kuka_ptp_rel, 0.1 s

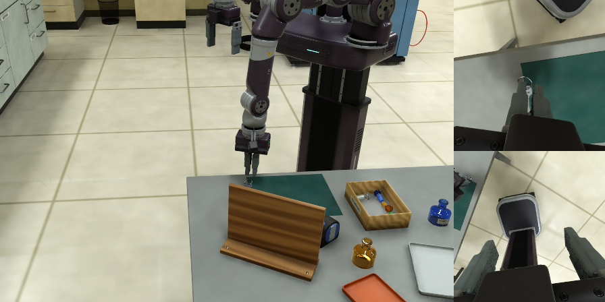R joints -9 1 20 129 0 31 9, 318 -148 355, 0 0 -100, 0 -100 0, 94. L joints -18 68 19 87 -2 6 -130, 416 71 45, 0 0 -100, -50 87 0, 10. Torso joints 875. Base. Camera 1329 827 795, -63 -59 -50, -69 72 2

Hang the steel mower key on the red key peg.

L: PTP_REL {A1 -0.34, A2 0.49, A3 -0.24, A4 -0.73, A5 -3.30, A6 0.82, A7 1.50}
L: GRIP(29.9)
